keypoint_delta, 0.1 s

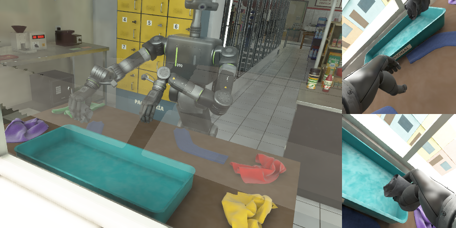R -355 500 1103, -12 97 -23, -44 -26 -86, 13, tips 14 27 125, 21 55 126, 4 54 126, -13 48 122, -28 50 109. L -68 526 1214, -1 100 -2, 46 3 89, 50, tips 15 -14 124, 21 -79 125, 4 -79 125, -13 -80 122, -28 -82 109. Base. Camera 1463, 3 38 92, 100 -9 0

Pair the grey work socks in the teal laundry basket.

R500500500495497489505503510t500504500i500498499m500499500r500499500l500500500 L500500500498500496502500504t500500500i500500500m500500500r500500500l500500500 B507500500
